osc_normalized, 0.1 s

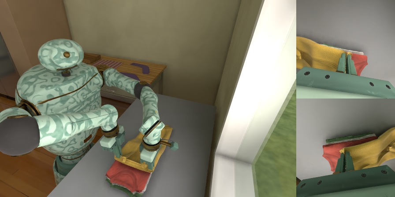R 434 -68 107, 17 1 -99, -8 100 0, 4. L 587 -51 105, 0 0 -100, 8 -100 0, 4. Base. Camera 778 -448 710, -39 75 -53, 89 46 0

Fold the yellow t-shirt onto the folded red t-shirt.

[0.000, 0.000, 0.000, 0.000, 0.000, 0.000, 0.94, 0.000, 0.000, 0.000, 0.000, 0.000, 0.000, 0.96, 0.005, -0.054, 0.001]
